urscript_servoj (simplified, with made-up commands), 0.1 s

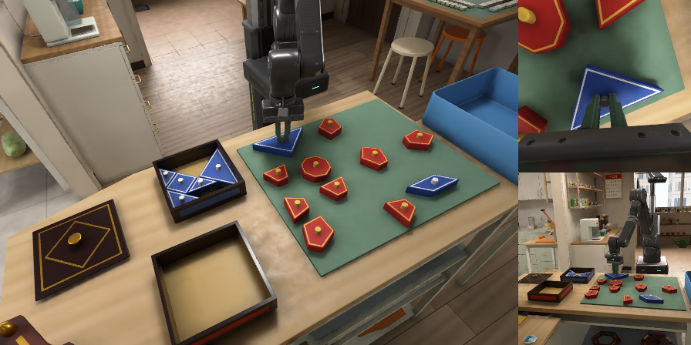R joints 25 41 96 0 44 -1, 445 -253 45, 0 0 -100, -41 -91 0, 13. Torso joints 473. Base. Camera 1046 -599 616, -64 28 -72, 45 89 -6
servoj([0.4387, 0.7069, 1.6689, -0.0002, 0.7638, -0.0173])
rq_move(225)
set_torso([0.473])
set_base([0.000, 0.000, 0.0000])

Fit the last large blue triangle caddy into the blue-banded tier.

servoj([0.4391, 0.7000, 1.6686, -0.0003, 0.7709, -0.0172])
rq_move(254)
set_base([0.000, 0.000, 0.0001])
